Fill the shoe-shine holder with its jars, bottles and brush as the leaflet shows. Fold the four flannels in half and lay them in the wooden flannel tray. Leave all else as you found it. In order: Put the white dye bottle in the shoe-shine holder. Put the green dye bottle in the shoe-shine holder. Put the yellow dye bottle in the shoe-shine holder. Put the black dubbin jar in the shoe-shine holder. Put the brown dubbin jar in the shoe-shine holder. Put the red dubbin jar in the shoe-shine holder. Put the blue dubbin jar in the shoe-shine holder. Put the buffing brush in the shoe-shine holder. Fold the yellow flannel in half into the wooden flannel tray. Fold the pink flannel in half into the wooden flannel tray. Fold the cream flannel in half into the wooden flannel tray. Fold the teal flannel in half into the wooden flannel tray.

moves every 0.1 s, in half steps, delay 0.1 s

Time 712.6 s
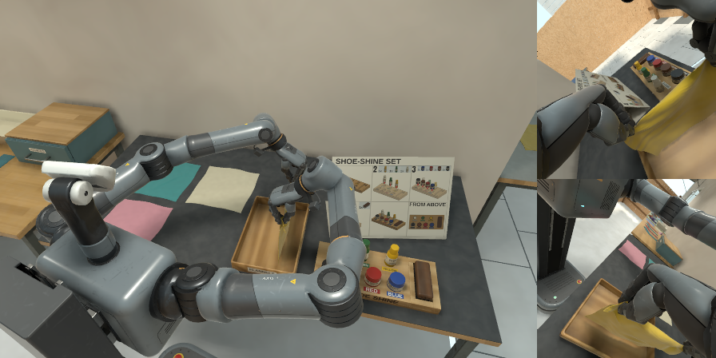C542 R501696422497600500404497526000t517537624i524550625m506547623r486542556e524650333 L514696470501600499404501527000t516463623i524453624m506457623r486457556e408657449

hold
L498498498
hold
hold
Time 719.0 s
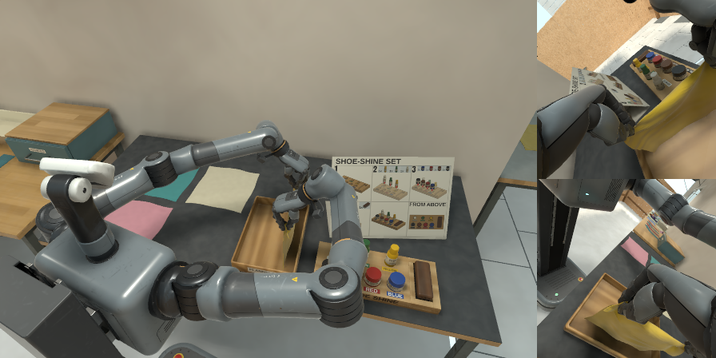C542 R503703422497600501404497526000t517537624i524550625m506547623r486542556e524650333 L515702470502600500404502527000t516463623i524453624m506457623r486457556e410663447

R473512506 L473512506
R475514506 L475514506
R475516506 L475516506
R475516506 L475516506
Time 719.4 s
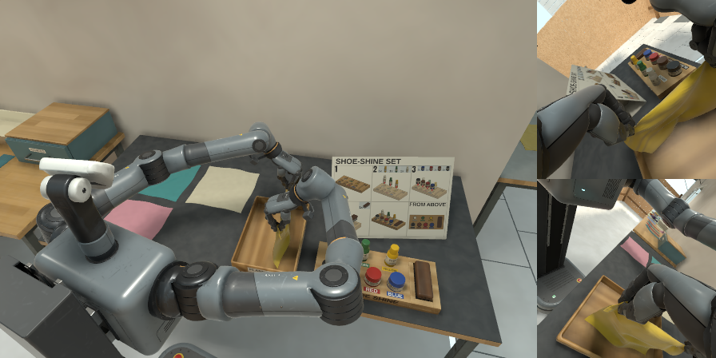C542 R497705424497600500404497527000t517537624i524550625m506547623r486542556e524650334 L510705471502600500404502527000t516463623i524453624m506457623r486457556e402667454

R477518508 L477518506
R477520506 L479518505e476506516
R479520505 L479520505
R481520505 L481520505
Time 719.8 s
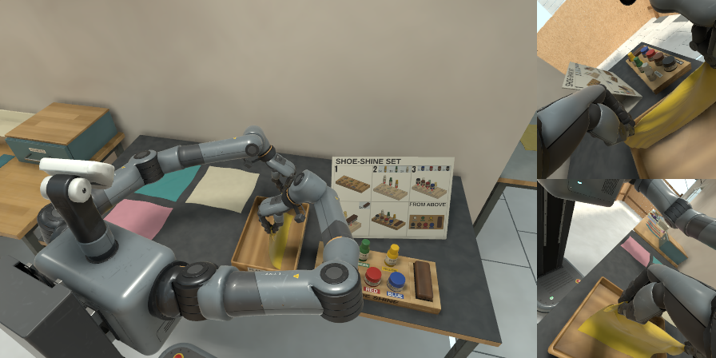C542 R492710425497600500404497527000t517537624i524550625m506547623r486542556e525652336 L505709472502600500404502527000t516463623i524453624m506457623r486457556e396669458

R481520505 L481522505
R479522505 L480522503
R481522505 L481520505e479522507
R481522505502500500500 L481522505
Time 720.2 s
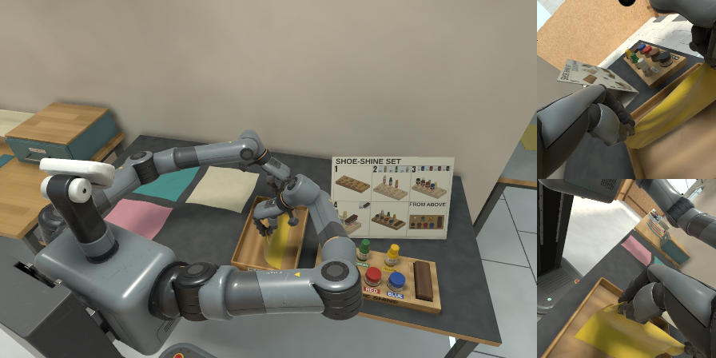C542 R487714426497600500404497527000t517537624i524550625m506547623r486542556e526653338 L501714473502600500404502527000t516463623i524453624m506457623r486457556e391672461

R481522505 L481524505
R480524503 L481524505
R483524505 L482522503
R483524505 L482522503
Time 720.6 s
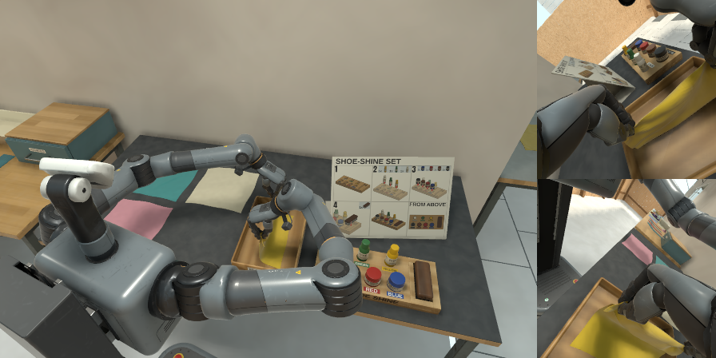C542 R483719427497600501404497527000t517537624i524550625m506547623r486542556e526655340 L497719474502600499404502527000t516463623i524453624m506457623r486457556e387676463

R483522505 L483522505
R483520505 L483522505
R485518504 L485518504
R486514502 L488514502
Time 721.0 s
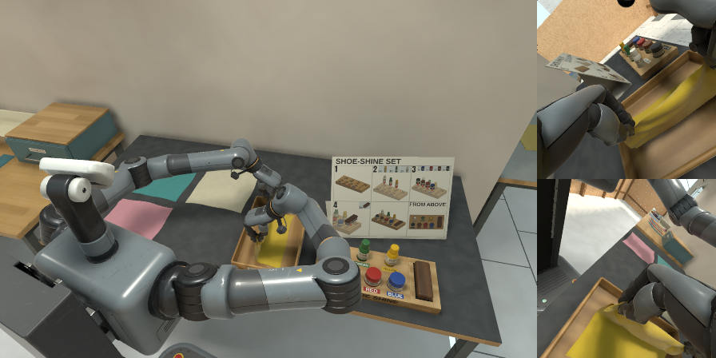C542 R480724428497600501404497527000t517537624i524550625m506547623r486542556e527657343 L493724475502600499404502527000t516463623i524453624m506457623r486457556e383679464

R490510502 L492510501
hold
L498502500
hold
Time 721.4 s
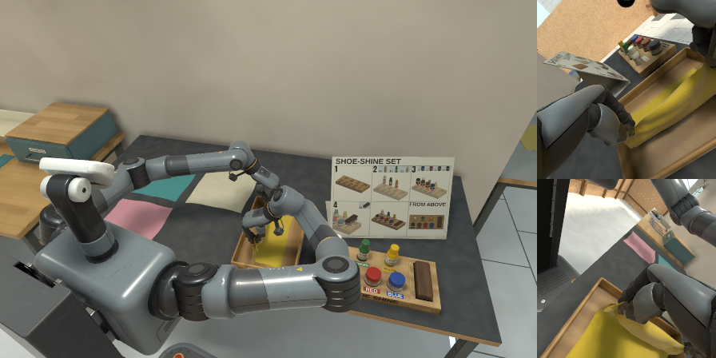C542 R478726429497600501404497527000t517537624i524550625m506547623r486542556e527658344 L491726476502600499404502527000t516463623i524453624m506457623r486457556e381681464

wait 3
R504504499 L506504499
R510508496 L510508496
R515514496 L514514496
R519516495 L517516495
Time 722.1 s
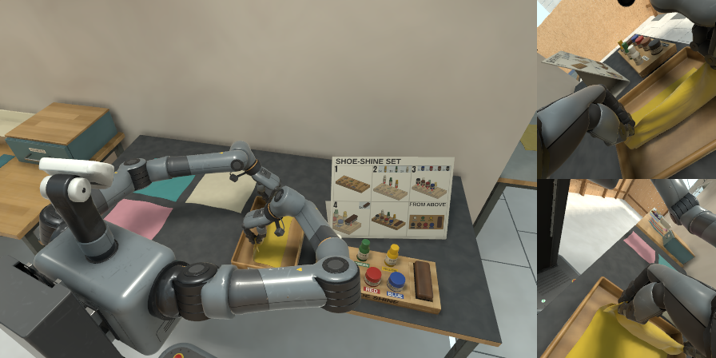C542 R479727428497600501404497527000t517537624i524550625m506547623r486542556e527658344 L492727476502600499404502527000t516463623i524453624m506457623r486457556e382681464

R519518495 L517518495
R517518495 L517520495
R517520493 L517520495
R517520493 L517520493
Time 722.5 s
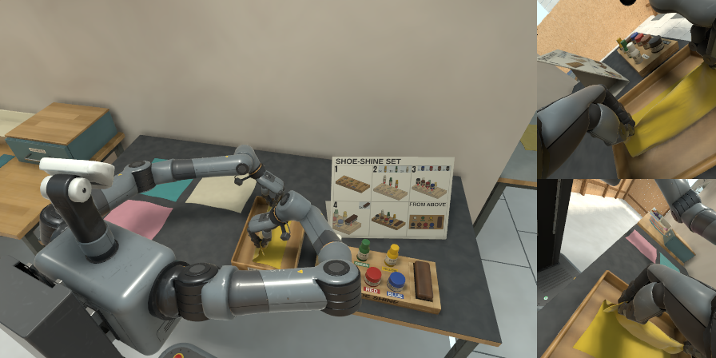C542 R483731427497600501404497527000t517537624i524550625m506547623r486542556e527659343 L496731475502600499404502527000t516463623i524453624m506457623r486457556e386682462

R515522496 L515520494
R514522496 L513522494
R508522497 L508522497
R502522500 L504524499
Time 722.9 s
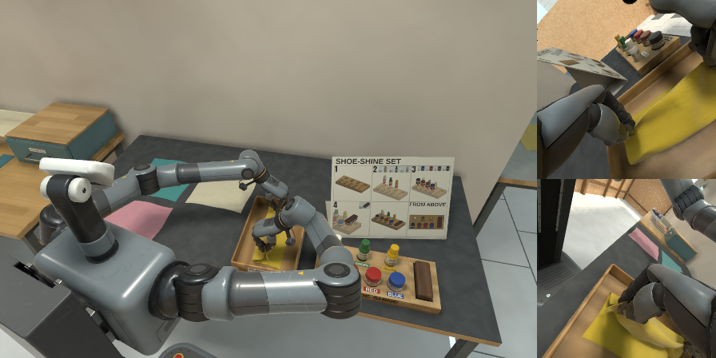C542 R486735426497600501404497527000t517537624i524550625m506547623r486542556e527661342 L500735473502600499404502527000t516463623i524453624m506457623r486457556e390684459

R496524501 L496524501
R494524501 L492524501
R490520502e500504512 L490520504
R488516504 L488516504e493502505
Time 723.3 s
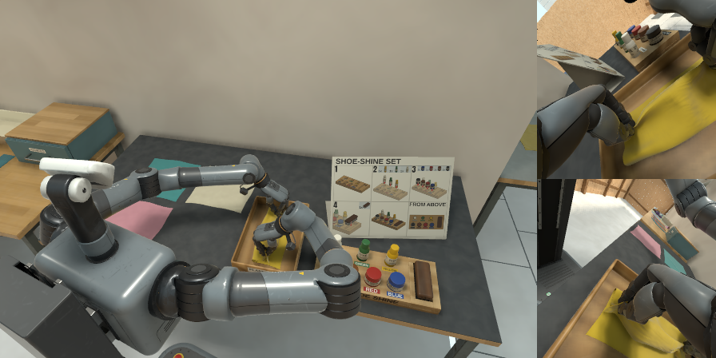C542 R486741426497600501404497527000t517537624i524550625m506547623r486542556e527663343 L499740473502600499404502527000t516463623i524453624m506457623r486457556e390687459

R488512504 L488514502
R492510501 L492508501
L496504501
hold
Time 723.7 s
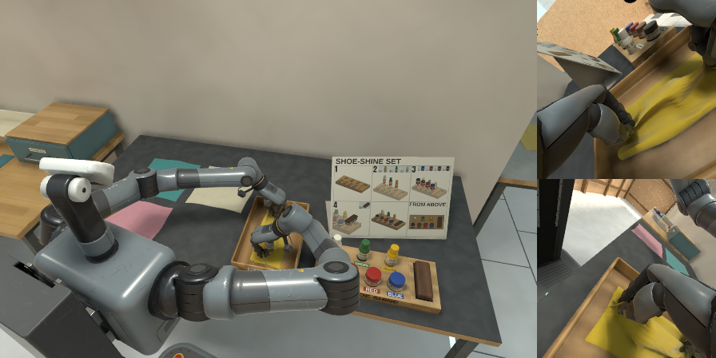C542 R484744427497600501404497527000t517537624i524550625m506547623r486542556e528663345 L497743474502600499404502527000t516463623i524453624m506457623r486457556e388687459

R498500500
hold
hold
hold
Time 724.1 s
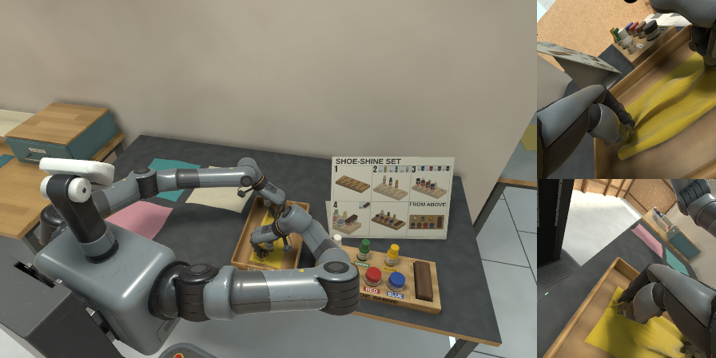C542 R484744427497600501404497527000t517537624i524550625m506547623r486542556e528664345 L497743474502600499404502527000t516463623i524453624m506457623r486457556e388687459

R494504501 L496504501
R490506502500500502500 L490508502
R488508502 L486510504
R488508504 L488508504
R490508504 L492508501
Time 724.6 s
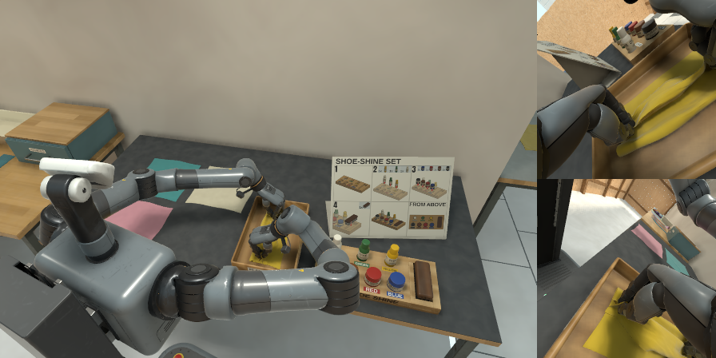C542 R482745427496600501404496527000t517537624i524550625m506547623r486542556e528665346 L495745475502600500404502527000t516463623i523453624m506457623r486457556e387688460

R494506501 L494506501
L496504501
hold
hold
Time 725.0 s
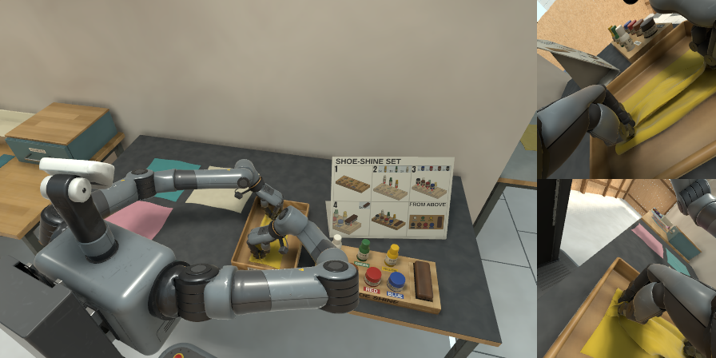C542 R481746428496600501404496527000t517537624i524550625m506547623r486542556e528665347 L494746475502600500404502527000t516463623i523453624m506457623r486457556e385689460

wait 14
R500502500
L500502500
R506502499t503525489i499487494m500494495r500499502 L504502499t504476490i499509495m500504496r500501502
R510502498t501513496i500497498m500501499r500498506 L506502499t502487497i500499500m500497500r500501505
R514502496t500497500i501511501m500513502r500499507 L508502497t501502500i501489501m500485502r500503508
R514500496t499501500i500505500m500508502r500500507 L508502497t501500500i501494500m500489502r500501506
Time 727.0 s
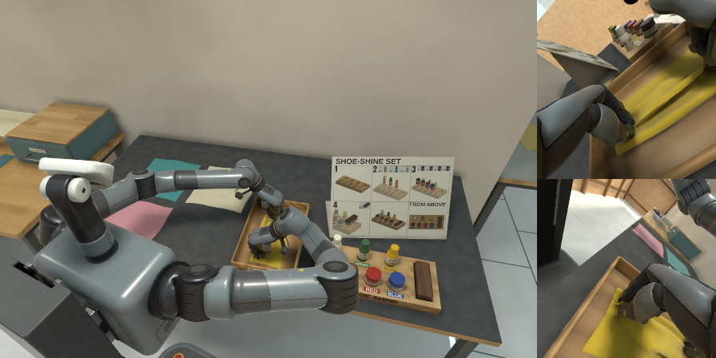C542 R482747427496600501404496527000t517538623i524552625m506549623r487541560e528665347 L495746475502600500404502527000t516461623i524449625m506454623r487458559e386689460

R514500498t499494500i501510499m500513501r500500506 L510502498t500507500i501487500m500484502r500501505
R512500498t499497500i500502499m500504500 L510500498t500504501i500496500m500494501r500500503
R512500496t500492500i501507500m500507500r500499502 L510500496t500508501i501493500m500490501
R512500496t500497500i500502500m500502500 L508500497t500504500i500498500m500497500
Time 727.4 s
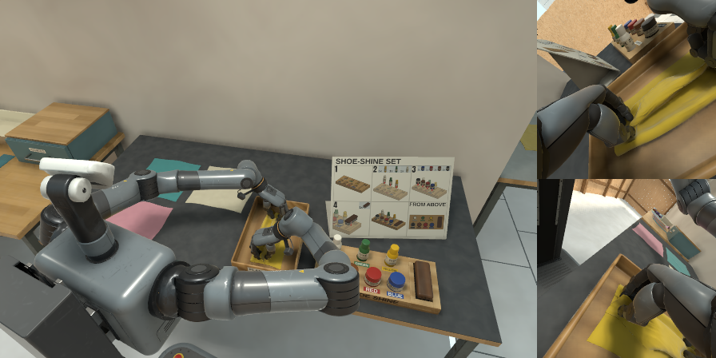C542 R485747427496600501404496527010t516534623i525560624m506561624r487541567e528665346 L497746474502600499404502527010t517465623i525439625m506440624r487459566e388689459

R512500496t500492500i501507500m500507500 L508500499t500509500i501493500m500491500
R512500496t500498500i500502500m500502500 L510500498t500504500i500498500m500497500
R510500498t500493500i501507500m500507500 L512500496t500508500i501494500m500494500
R508500499t500489500i501510500m500510500 L510500496t500513500i501490500m500490500
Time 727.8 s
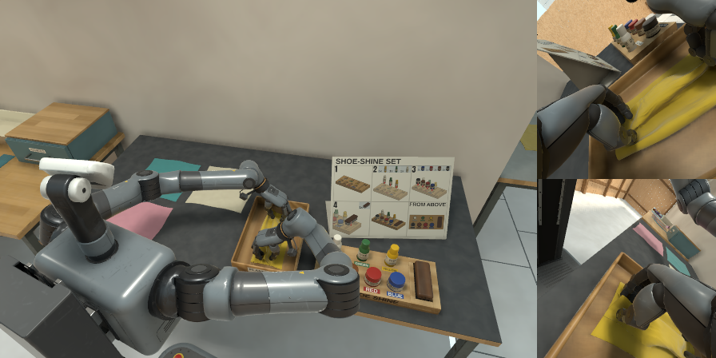C542 R487747426496600501404496527021t516528623i525566625m506566624r487540567e528665344 L499746474502600499404502527022t517472623i525435625m506433624r487459566e390689458

Rt500485500i501514500m500514500 L506500499t500519499i501485500m500482500
Lt500518499m500488500
Lt500514499m500495500
Lt500504500
